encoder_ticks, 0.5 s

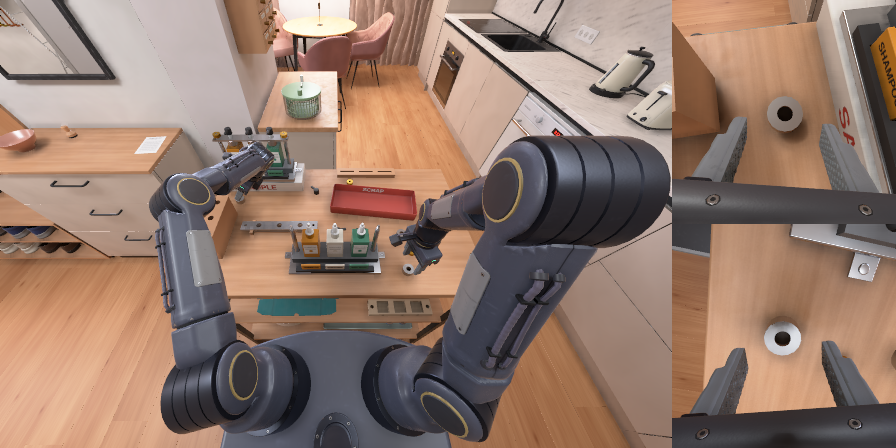R joints -41 30 -53 121 7 37 -118, 372 -234 66, 0 0 -100, 96 28 0, 59. L joints 12 64 21 51 -78 75 -79, 677 365 63, 13 56 -82, 97 -23 0, 58. Torso joints 577. Base. Head 0 53. Camera 48 0 682, 60 0 -80, 0 -100 0
1581,2393,1449,3430,2122,2466,701,59,2179,2774,2289,2630,1161,2900,1150,58,577,0,0,2048,2048,2647

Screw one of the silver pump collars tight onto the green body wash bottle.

1667,2444,1520,3447,2159,2378,665,59,2179,2774,2289,2630,1161,2900,1151,58,577,0,0,2048,2049,2646
